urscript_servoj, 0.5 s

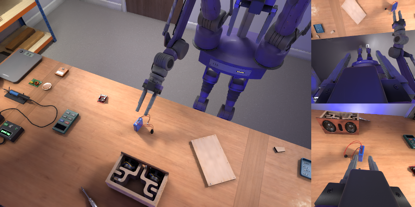R joints 14 26 146 14 31 -16, 588 -300 921, 82 -8 -57, -10 -99 0, 32. L joints -25 14 53 -2 86 25, 413 -8 1295, 0 0 -100, 0 -100 0, 80. Torso joints 327. Camera 1045 -37 1734, -52 -23 -82, -40 92 0
servoj([0.2453, 0.4538, 2.5505, 0.2479, 0.5430, -0.2799]) # right
rq_move(153) # right
servoj([-0.4349, 0.2485, 0.9287, -0.0312, 1.4990, 0.4349]) # left
rq_move(0) # left
set_torso([0.327])

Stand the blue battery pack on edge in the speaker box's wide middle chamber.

servoj([0.1975, 0.4514, 2.5589, 0.0478, 0.5186, -0.0351]) # right
rq_move(162) # right
